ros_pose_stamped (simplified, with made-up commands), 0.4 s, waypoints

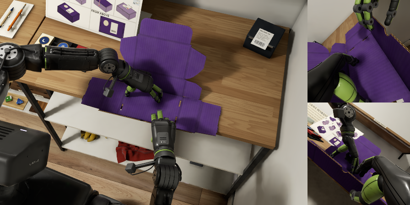R 419 -167 60, 57 26 -78, 71 31 63, 41, tips 15 19 124, 24 75 126, 6 75 125, -10 40 66, -21 39 60. L 530 -70 15, 7 -1 -100, -21 98 -3, 96, tips 15 11 122, 24 -106 124, 7 -106 125, -10 -40 66, -21 -39 60. Base. Camera -35 -328 1068, 46 17 -87, 37 -93 1
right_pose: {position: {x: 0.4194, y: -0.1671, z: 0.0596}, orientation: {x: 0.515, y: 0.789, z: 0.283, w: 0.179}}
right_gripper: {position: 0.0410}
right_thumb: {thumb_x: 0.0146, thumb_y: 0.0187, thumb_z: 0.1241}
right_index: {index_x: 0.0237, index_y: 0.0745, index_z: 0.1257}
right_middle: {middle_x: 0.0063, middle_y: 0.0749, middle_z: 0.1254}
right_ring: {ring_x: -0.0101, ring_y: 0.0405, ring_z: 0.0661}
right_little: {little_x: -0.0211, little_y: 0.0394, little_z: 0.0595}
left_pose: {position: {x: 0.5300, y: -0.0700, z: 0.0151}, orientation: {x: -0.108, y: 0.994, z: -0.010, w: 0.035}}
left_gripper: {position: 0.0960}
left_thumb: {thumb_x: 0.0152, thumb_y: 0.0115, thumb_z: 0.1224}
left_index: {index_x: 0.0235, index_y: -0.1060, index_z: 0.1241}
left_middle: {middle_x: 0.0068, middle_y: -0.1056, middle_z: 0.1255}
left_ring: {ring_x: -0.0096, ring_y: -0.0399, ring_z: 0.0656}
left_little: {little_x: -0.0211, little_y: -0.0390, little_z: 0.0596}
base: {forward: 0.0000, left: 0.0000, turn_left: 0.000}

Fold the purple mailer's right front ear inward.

right_pose: {position: {x: 0.4249, y: -0.1847, z: 0.0585}, orientation: {x: 0.523, y: 0.793, z: 0.275, w: 0.144}}
right_gripper: {position: 0.0407}
right_thumb: {thumb_x: 0.0148, thumb_y: 0.0190, thumb_z: 0.1241}
right_index: {index_x: 0.0236, index_y: 0.0749, index_z: 0.1249}
right_middle: {middle_x: 0.0063, middle_y: 0.0750, middle_z: 0.1254}
right_ring: {ring_x: -0.0102, ring_y: 0.0405, ring_z: 0.0662}
right_little: {little_x: -0.0207, little_y: 0.0394, little_z: 0.0596}
left_pose: {position: {x: 0.5269, y: -0.0676, z: 0.0041}, orientation: {x: -0.105, y: 0.994, z: 0.000, w: 0.031}}
left_gripper: {position: 0.0873}
left_thumb: {thumb_x: 0.0159, thumb_y: 0.0071, thumb_z: 0.1231}
left_index: {index_x: 0.0235, index_y: -0.1065, index_z: 0.1244}
left_middle: {middle_x: 0.0077, middle_y: -0.0971, middle_z: 0.1275}
left_little: {little_x: -0.0206, little_y: -0.0391, little_z: 0.0589}
base: {forward: 0.0001, left: -0.0001, turn_left: 0.000}
